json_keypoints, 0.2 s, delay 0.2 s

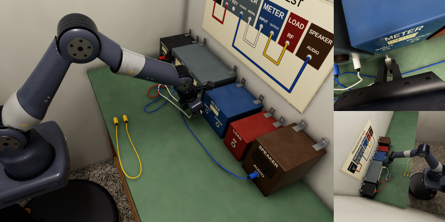R 696 -53 58, 42 1 -91, 1 -100 -1, 16. Base. Camera 294 -584 730, 31 62 -72, 91 -41 4
{"arm": {"points": [645.8, -54.3, 167.4, 695.6, -35.7, 58.4, 695.8, -71.3, 58.2]}, "base": [0.0, 0.0, 0.000]}

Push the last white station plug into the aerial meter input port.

{"arm": {"points": [658.6, -57.1, 166.1, 708.5, -46.4, 57.1, 708.6, -66.3, 57.0]}, "base": [0.1, 0.0, 0.000]}
